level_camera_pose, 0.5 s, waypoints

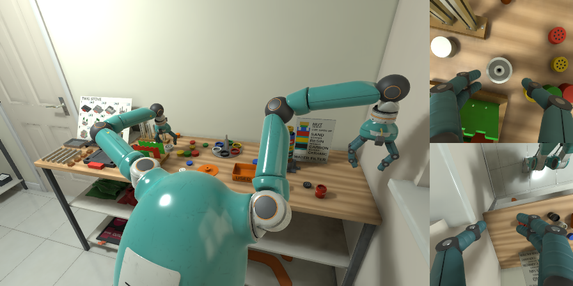R 446 432 589, 0 100 0, -89 0 45, 52, tips 0 -35 146, 12 34 147, -12 34 147. L -318 646 1187, 4 97 25, 99 0 -14, 70, tips 0 44 146, 12 -43 147, -12 -43 147. Base. Camera 708, -3 49 87, 100 6 0
R612608397500600500411500545052t500500500i500500500m500500500 L420661547504597525599500486070t500500500i500500500m500500500 B500500500

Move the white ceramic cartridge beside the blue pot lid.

L420672551504597525599500485071t500501500
